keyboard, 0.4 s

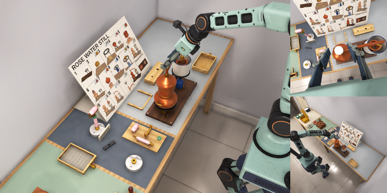R 90 826 969, -45 86 26, 48 -1 88, 61. Base. Camera 1167, -1 74 68, 100 1 0

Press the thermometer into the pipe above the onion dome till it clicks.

> d13 r50 s8 z4
